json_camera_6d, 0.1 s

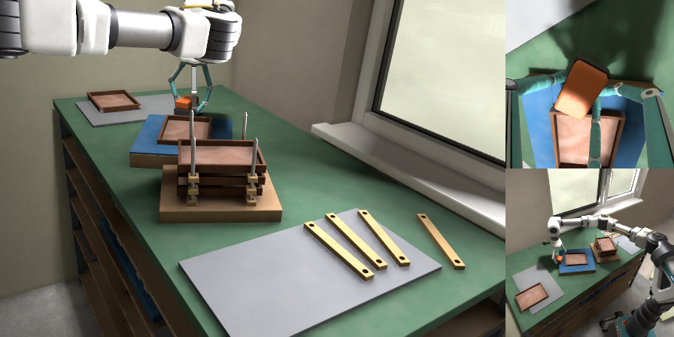R -187 -173 1294, -12 91 40, 91 26 -32, 36, tips 0 -42 199, 5 15 194, -4 15 194. Base. Camera 1290, 8 -89 -44
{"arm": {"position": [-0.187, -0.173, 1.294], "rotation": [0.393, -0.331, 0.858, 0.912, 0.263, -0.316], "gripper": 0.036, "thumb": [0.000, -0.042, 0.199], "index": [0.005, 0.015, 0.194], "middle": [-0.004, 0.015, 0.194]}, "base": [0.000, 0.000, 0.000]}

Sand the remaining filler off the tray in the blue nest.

{"arm": {"position": [-0.170, -0.172, 1.295], "rotation": [0.431, -0.309, 0.848, 0.893, 0.284, -0.350], "gripper": 0.021, "thumb": [0.000, -0.009, 0.191], "index": [-0.008, -0.004, 0.186], "middle": [0.006, -0.008, 0.186]}, "base": [0.000, 0.000, 0.000]}
